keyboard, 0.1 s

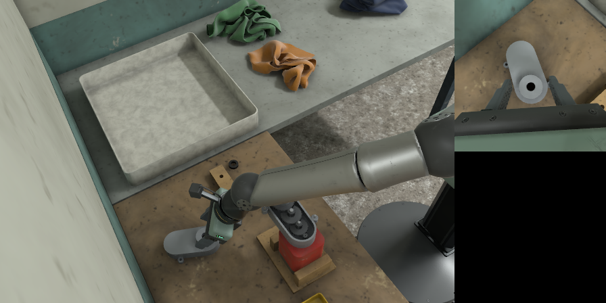R -137 920 478, -53 84 7, 13 0 99, 64. Camera 987, -7 79 61, 100 9 0

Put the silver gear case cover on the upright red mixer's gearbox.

> f5
